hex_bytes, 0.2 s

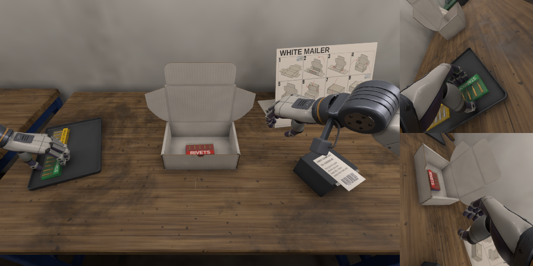R 226 373 395, 10 93 34, -72 -17 67, 36, tips 15 21 124, 21 72 125, 4 72 125, -13 73 122, -27 74 109. L -492 525 378, 3 100 1, -96 3 -27, 56, tips 15 -9 124, 21 -80 125, 4 -82 125, -13 -84 122, -28 -84 109. Base. Head 0 45. Camera 545, 0 71 71, 100 0 0

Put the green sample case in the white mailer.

800800800800800800A1980080080080080080080080080080080080080080080080080080080080080097380080080080081F80180082880280082C80080082D7FF800800800800800
